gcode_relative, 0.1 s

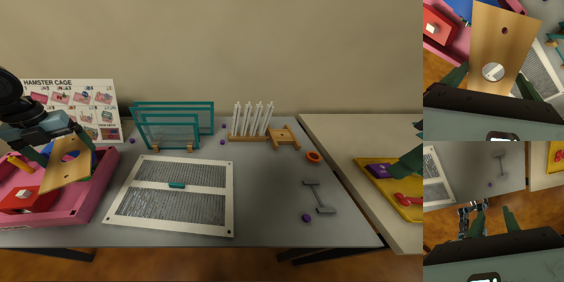R 335 -329 1083, 1 0 -100, 0 -100 0, 40. L 469 414 962, -1 -1 -100, 50 -87 0, 103. Base. Head 0 45. Camera 207 0 1278, 71 0 -71, 0 -100 0

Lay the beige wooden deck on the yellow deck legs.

T2 G91 G1 X-0.9 Y22.5 Z5.6 A0.1 B0.0 C-1.8 S93.1
